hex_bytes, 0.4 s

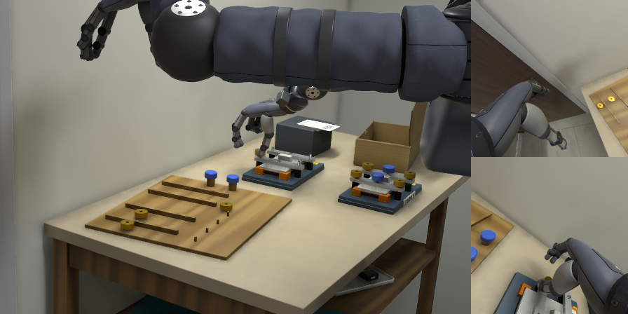R 63 509 1776, -18 98 10, -85 -21 48, 44, tips 17 14 125, 24 74 126, 6 74 126, -10 41 66, -21 39 59. L -162 220 1254, 0 100 0, 95 0 -31, 96, tips 15 12 123, 21 -106 124, 4 -106 125, -13 -107 122, -28 -104 102. Base. Camera 578, 2 29 96, 100 -6 0

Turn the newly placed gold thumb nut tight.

6838EF834800800800A087E87FB802800800800800800800800800800800800800800800800800800800000800800800800800800800800800800800800800800800800800803
